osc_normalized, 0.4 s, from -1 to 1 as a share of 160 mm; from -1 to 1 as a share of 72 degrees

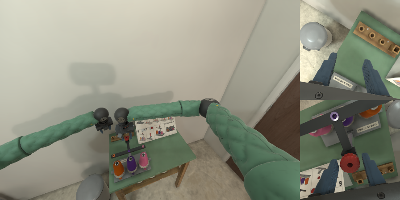R 601 143 292, 0 -1 -100, -17 99 -1, 43. L 698 323 267, 23 16 -96, 57 -82 0, 47. Camera 155 2 885, 84 -3 -54, -4 -100 0

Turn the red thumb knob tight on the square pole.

[-0.001, -0.001, 0.003, 0.006, 0.004, 0.648, 0.22, 0.000, 0.000, 0.000, 0.000, 0.000, 0.000, 0.14]
